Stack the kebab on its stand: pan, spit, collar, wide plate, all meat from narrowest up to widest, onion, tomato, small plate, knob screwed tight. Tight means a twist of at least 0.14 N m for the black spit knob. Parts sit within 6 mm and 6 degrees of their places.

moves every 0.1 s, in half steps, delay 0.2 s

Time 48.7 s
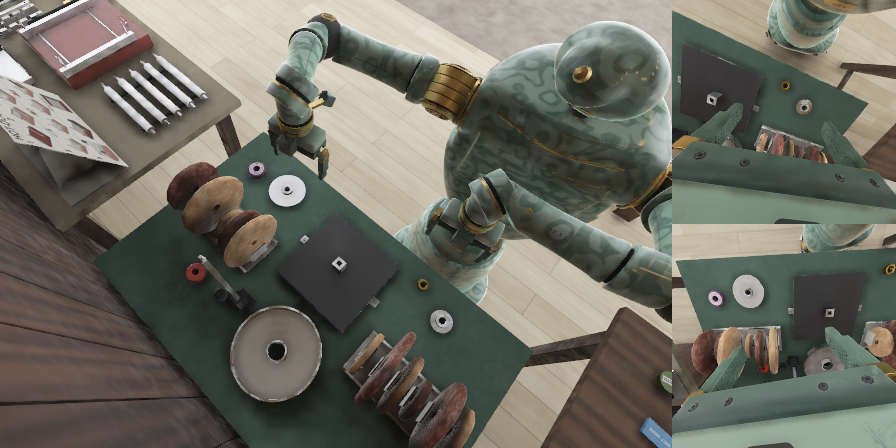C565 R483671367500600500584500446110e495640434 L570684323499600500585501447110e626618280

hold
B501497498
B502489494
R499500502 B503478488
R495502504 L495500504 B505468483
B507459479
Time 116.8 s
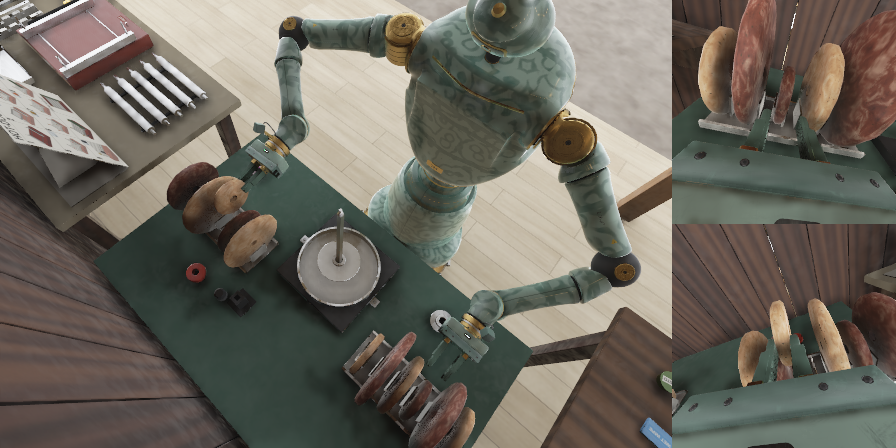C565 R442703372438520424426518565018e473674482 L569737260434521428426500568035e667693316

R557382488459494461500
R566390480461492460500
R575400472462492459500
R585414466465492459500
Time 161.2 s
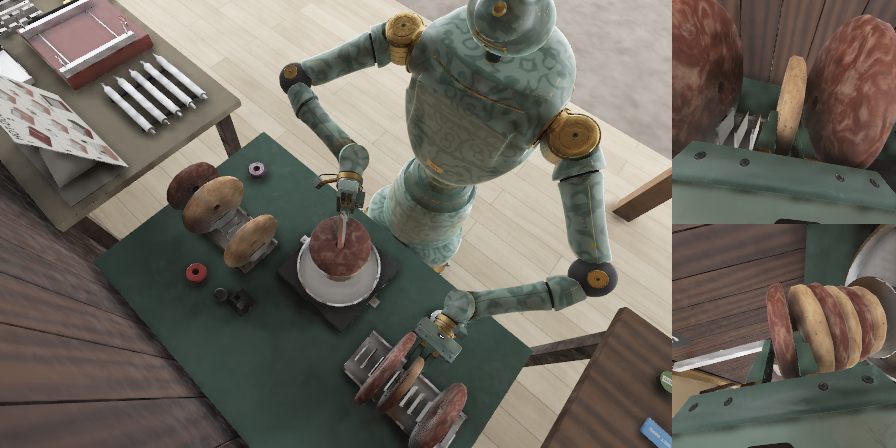C565 R508702336486515402502599514029e475685448 L552733259433512427426501567018e649690309

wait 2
R497500506511500498500 L511474515e517480495
R491500517523502495500 L524446527
R478496544526514495500 L532420535
R466498572526526496500 L536412540
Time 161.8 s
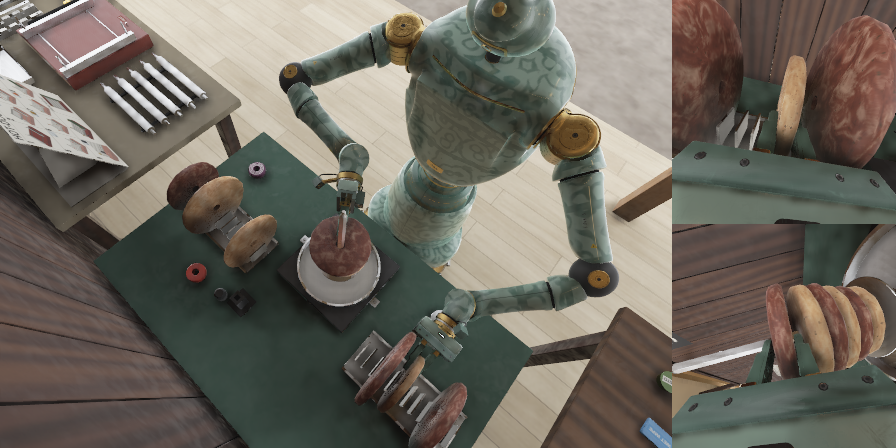C565 R507703336486518403503598517029e475683448 L552732260433513427426500567018e651689309

R454498586524532494500e488470541 L536406540
R444498587523534495500e488470546 L532404538500502506500
R428502579523524501500e492464559 L525402534502502509500
R411506568527512508500 L520398528505500512500
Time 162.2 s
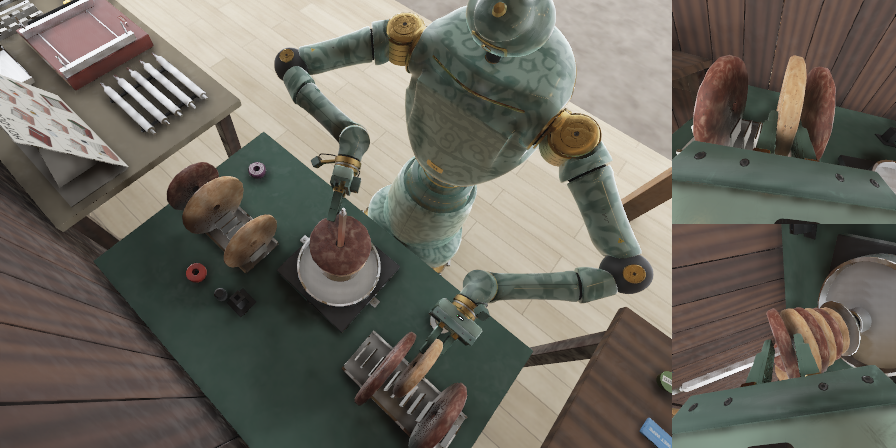C565 R500702349472536411511593534028e472676455 L560715268433514427426500567018e663680309

R401512558535498514500 L509388522511502517500
R400514554542490516508 L498378515516502523500
R400510551543486515500 L487372506521502529500
R400510551545484516500 L479372503525504534500e496464496
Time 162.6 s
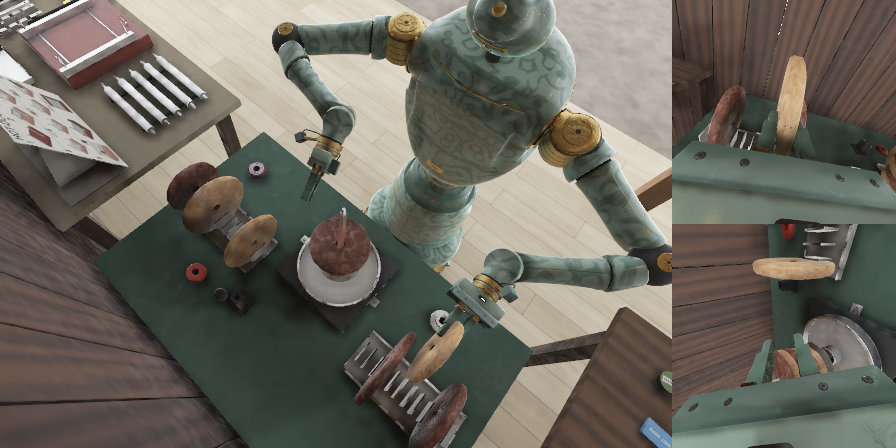C565 R482704364461551423510585551028e471668469 L564694275431513428427490568018e672672311

R400510551544480519500 L472372502528504537500
R400510551542476519500 L469376504529502538500
R403512548537474520500 L464392517532504538500
R404510547536472521500 L460410531534504540500
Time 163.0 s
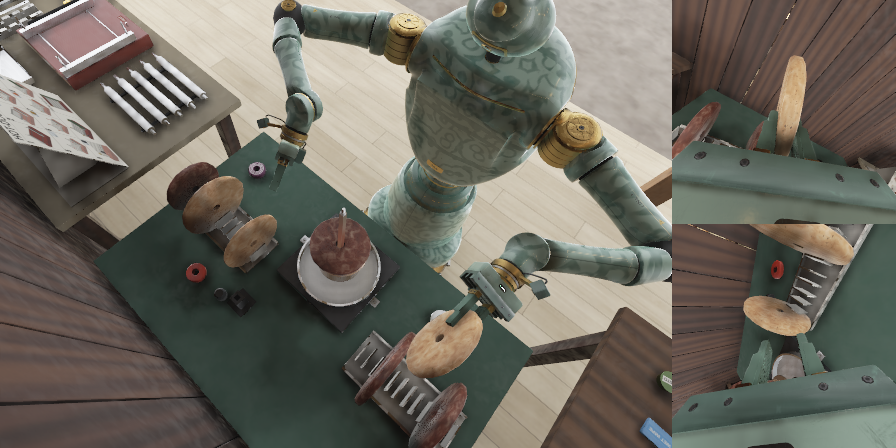C565 R460707375462569438493564576036e472660479 L560668275427511432434460564018e671664311

R407508544534468523500 L458432549535504538500
R409506543529464523500 L455454563537506537500
R412506543526462522500e500494503 L451474577537506537500e444504483
R413506541526462522500 L448490585537508537500e437510484
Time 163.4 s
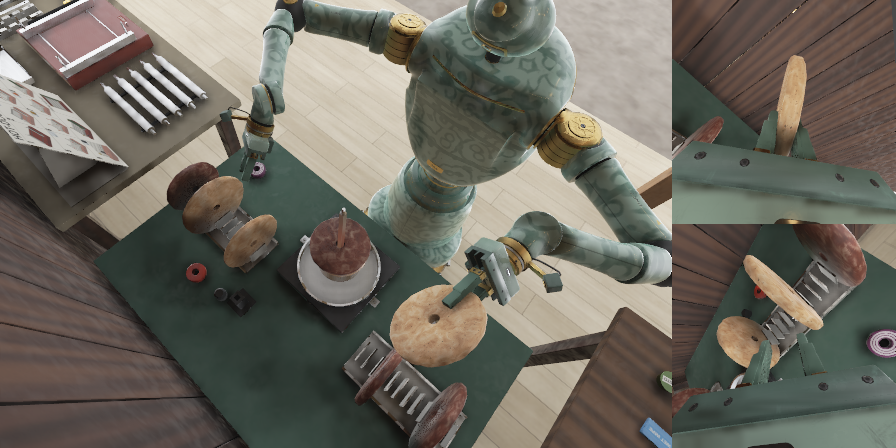C565 R439709385462578451467539586036e472658482 L551649281423508437452428550018e663661307

R416504539524462524500 L443502595538512536500
R422506536523464522500 L439508602540516532500
R435504530519470518500 L437510601534520526500
R454502523514478512500 L439512596526526520500
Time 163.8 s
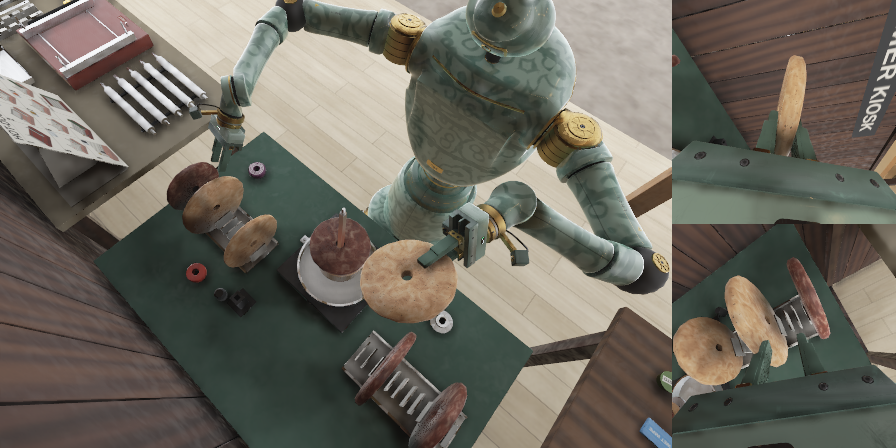C565 R420711393463582456439515578036e472658482 L539646299418503443477407528018e648663304

R477500513507490507500 L439514591521530514500e439524504
L441514589518534511500e450520505
L448512577515530508500e457518507
L462508559511524506500e466516507
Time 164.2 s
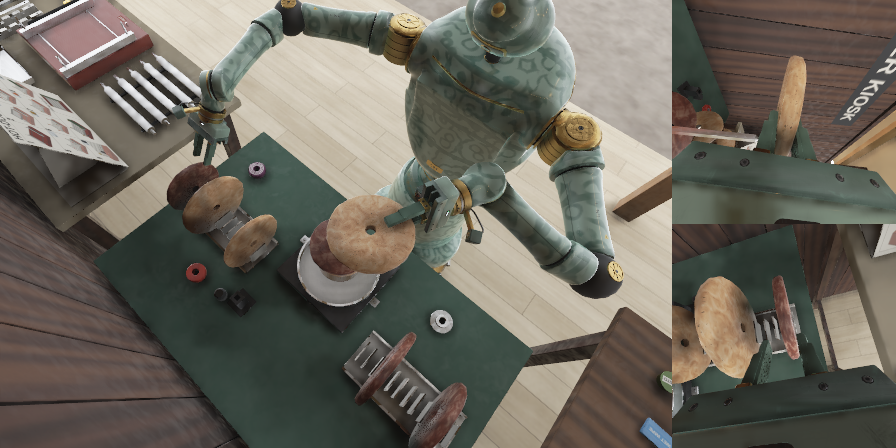C565 R409712398463583458426501568036e472659479 L525650320408501460495400508018e632670303

L482504533e480512505
L497500511500504503500e496506501
hold
hold
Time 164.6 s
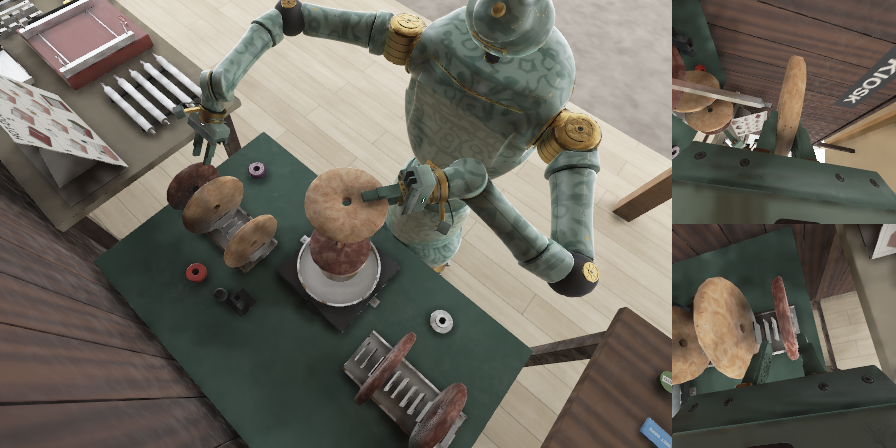C565 R409712398462583459426500568036e472659479 L516652333403501476499400500018e625673305

hold
hold
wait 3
L503498500500500503500
hold
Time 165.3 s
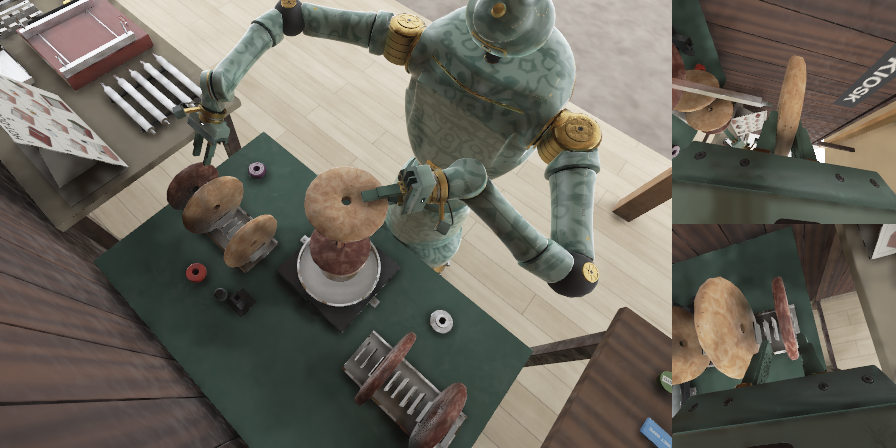C565 R409712398462583458426500568036e472659479 L516652333403500477500400500018e625673305

hold
L501496501
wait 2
L497500500
L493506498
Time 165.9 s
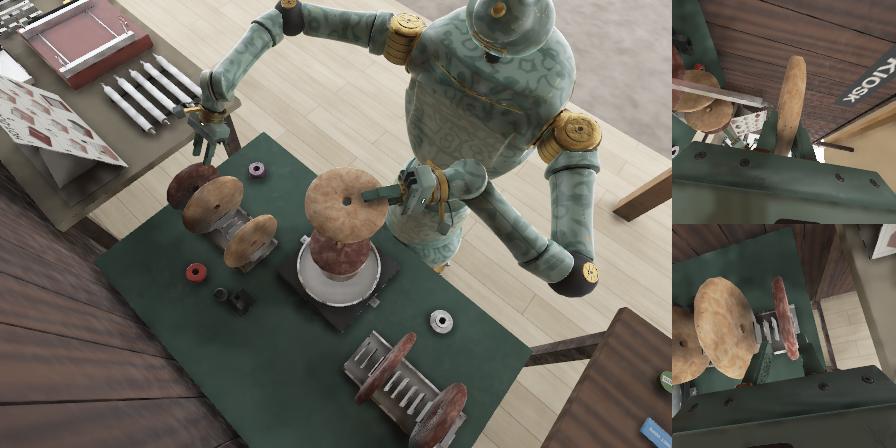C565 R409712398462583458426500568036e472659479 L517652332403500477500400500018e625673305

L496518498
L500528500
L503532500
L501532501
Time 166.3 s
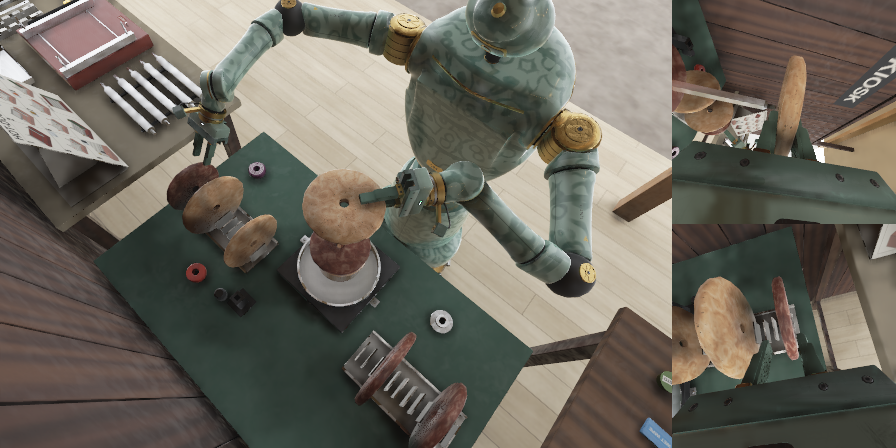C565 R409712398462583458426500568036e472659479 L515655332403500477500400500018e625675305

L501518501
hold
hold
hold
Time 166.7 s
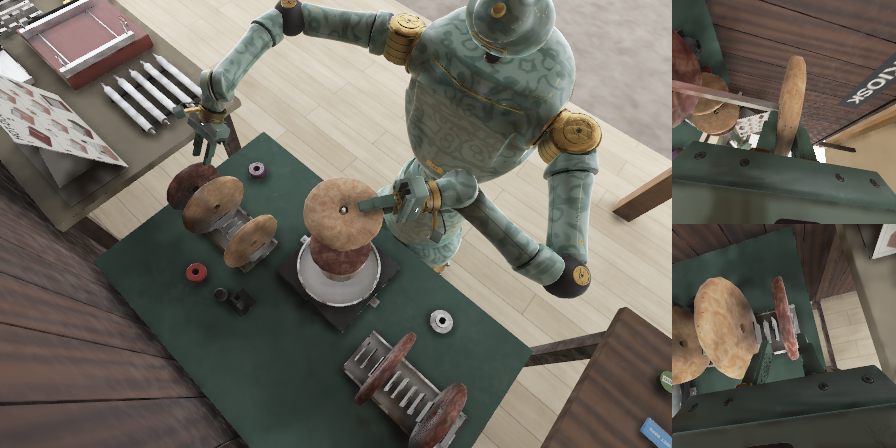C565 R409712398462583458426500568036e472659479 L515661332403500477500400500018e626680306

hold
R493510498 L501524501500500500500
R486522494 L500552500500500497500
R483530491 L500576497502500496500
R483530491 L500586497502500496500e516538512
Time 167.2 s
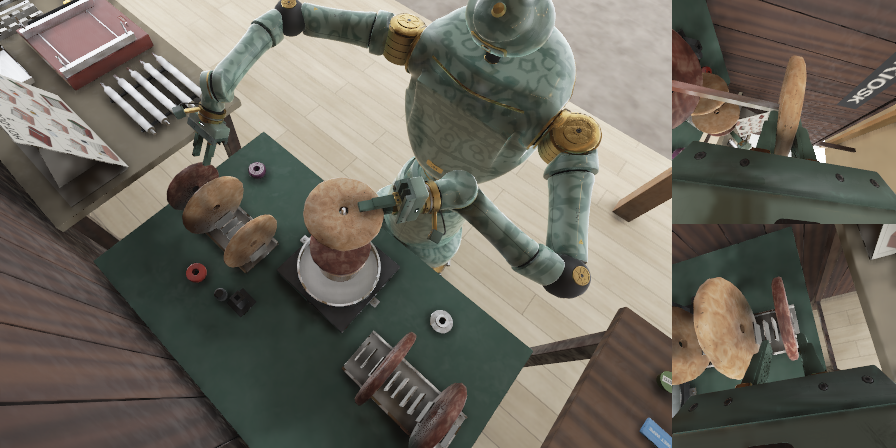C565 R408713398462583458426500568036e472660478 L516663332403500477500400500018e626681306

R484532488 L501590499500500494500
R484532485 L503588500502500493500
R485532484 L501574499502500493500
R488530484 L500554500502500496500
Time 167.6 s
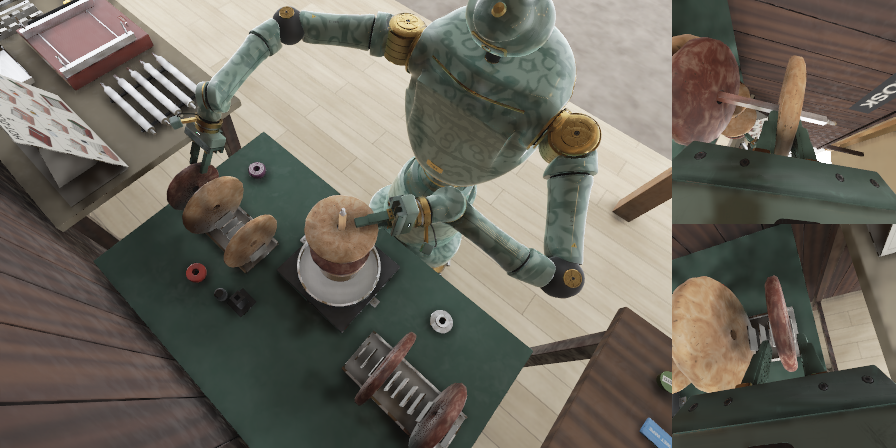C565 R404720396462583458426500568036e471662473 L515681332403505477495400499018e630689308

R491526487 L501538501502498493500
R491524490 L501530501502498490500
R495512494 L501514501
R499502499
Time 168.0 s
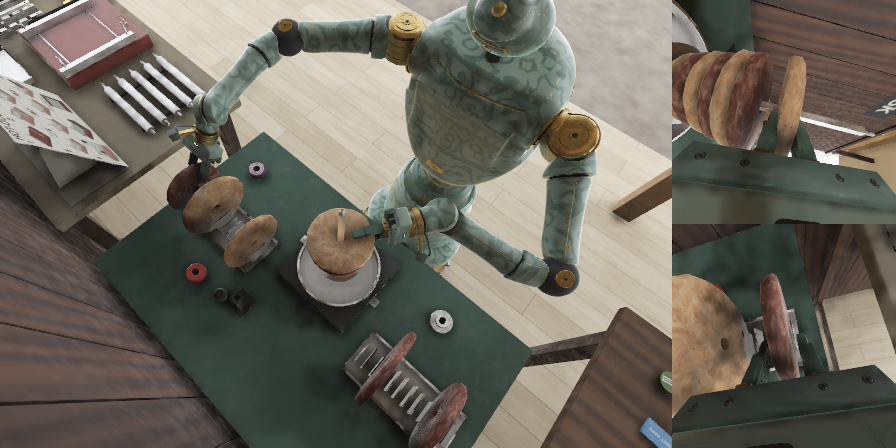C565 R401727392462583459426500568036e470666466 L515695331403511477489401497018e631695311

hold
R501498501500500500464 L500498500500500500510
hold
R500498500
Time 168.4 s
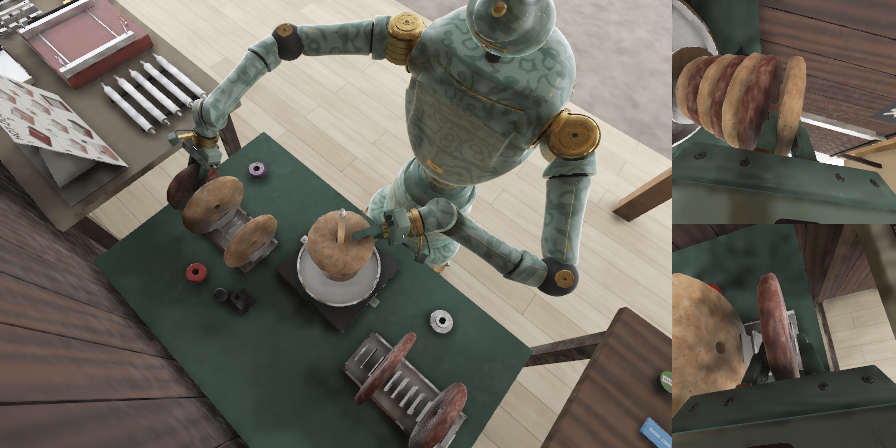C565 R400729391462583459426500568036e470667465 L516697332404514476486401497018e631695311

hold
hold
hold
R505468506e498478513 L507498496503500489500
R509436510 L519498488507498475500
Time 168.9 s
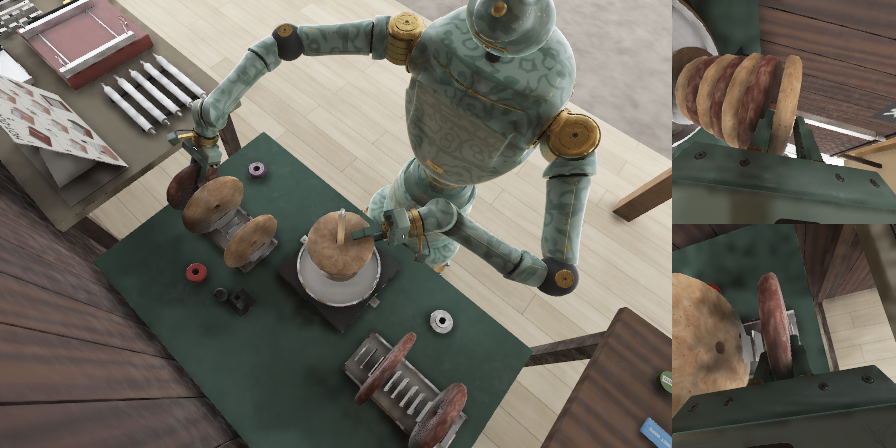C565 R400729392462583459426500568018e470667464 L515697331404514476486401497028e631695311

R516410515 L546496474508486471500
R525398518497502500500 L574498459508472473500e529460484
R546398520489512494500 L590498445507464478500
R567404523481522488500 L589500435504466480500
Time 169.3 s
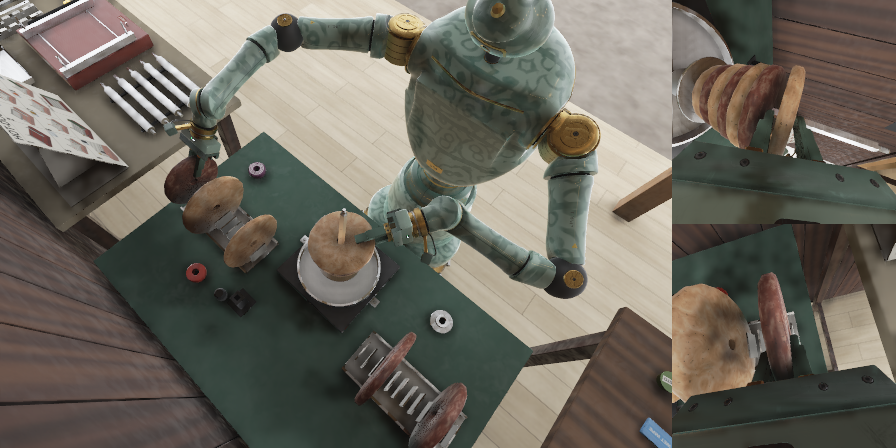C565 R402719393463583459426500568018e470662469 L520697328408528473473404492028e633689308

R581410523475528485500 L580504424493482477500
R588412522472532485500 L567510417482502471500
R591414523471534483500 L559514413475516466500
R592414521471532483500 L555514418473522465508
